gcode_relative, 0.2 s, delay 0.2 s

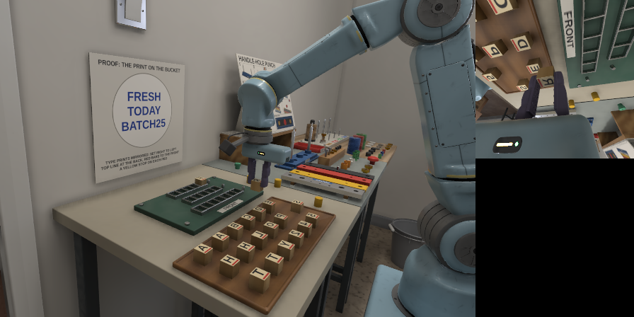R 468 90 78, 0 -1 -100, 100 0 0, 23. Camera 171 663 291, 50 -83 -25, -84 -53 8

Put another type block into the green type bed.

G91 G1 X42.1 Y2.6 Z-0.6 A0.0 B0.1 C-0.2 S20.4
